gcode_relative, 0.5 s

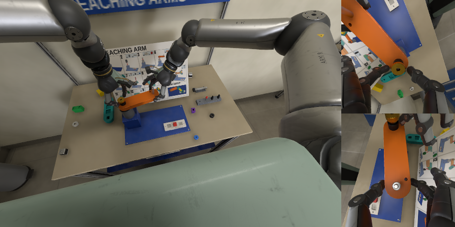R 518 -17 1019, -11 56 -82, 98 21 1, 50, tips 0 -35 145, 23 78 145, 0 33 146, -23 78 145. L 486 131 1061, 0 0 -100, -83 55 0, 39, tips 0 29 145, 23 -100 131, 0 -27 146, -23 -102 129. Base. Camera 120 -15 1487, 49 -11 -86, -22 -98 0

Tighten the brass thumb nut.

T1 G91 G1 X0.0 Y0.0 Z0.0 A0.0 B0.0 C0.0 S35.5
T2 G91 G1 X0.0 Y0.0 Z0.0 A-0.1 B0.2 C23.0 S25.9
T2 M100 (thumb) 0.0 -3.4 0.0
T2 M100 (middle) 0.0 5.7 0.0
